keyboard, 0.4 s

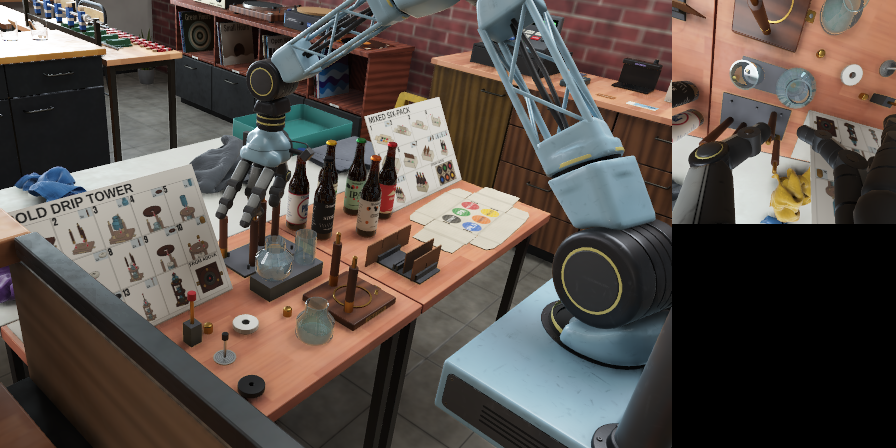R -98 571 1170, 0 100 -1, -46 -1 -89, 34, tips 0 -30 175, 30 125 157, 0 28 178, -30 125 157. Base. Camera 772, 5 46 89, 99 -10 0

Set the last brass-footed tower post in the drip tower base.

> a41 r1 w27 q16 x1
